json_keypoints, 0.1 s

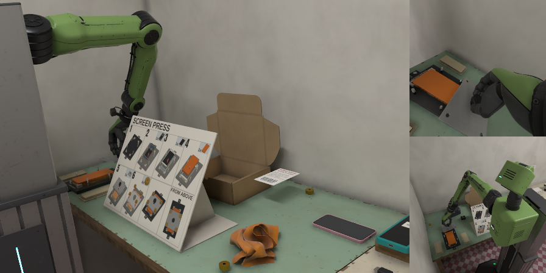R 363 -452 93, -7 12 -99, 99 14 -5, 19, tips 15 30 124, 23 63 125, 6 64 126, -10 43 56. Base. Camera -1120 67 528, 82 -50 -26, -54 -83 -10
{"arm": {"points": [371.2, -465.9, 211.7, 343.5, -454.5, 93.9, 382.0, -449.0, 91.8], "thumb": [15.1, 29.7, 123.7], "index": [23.3, 63.3, 124.9], "middle": [6.0, 64.0, 125.5], "ring": [-10.0, 42.7, 56.1]}, "base": [0.0, 0.0, 0.000]}

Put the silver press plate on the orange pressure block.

{"arm": {"points": [378.4, -404.3, 229.5, 364.7, -404.7, 109.7, 388.6, -401.9, 109.4], "thumb": [17.9, 56.4, 112.9], "index": [21.3, 50.7, 120.7], "middle": [5.4, 50.0, 120.1], "ring": [-10.0, 42.3, 56.2]}, "base": [-0.1, 0.0, 0.000]}
